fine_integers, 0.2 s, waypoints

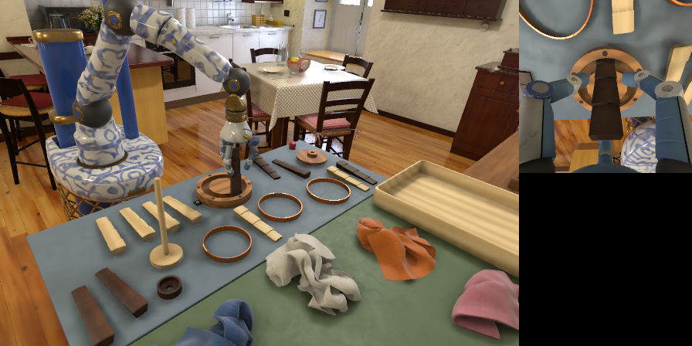R 454 265 126, 0 0 -100, -54 -84 0, 65, tips 0 -32 146, 28 16 146, -50 29 146. Base. Camera 1155 -274 598, -65 59 -49, 66 75 4
45441,26525,12618,30110,-8922,8,6549,0,-3209,14640,2820,1602,14644,-5001,2879,14645,0,0,0

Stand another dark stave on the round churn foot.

45340,26527,14490,30109,-8922,9,6513,0,-3228,14640,2855,1606,14629,-5012,2898,14634,2,1,1
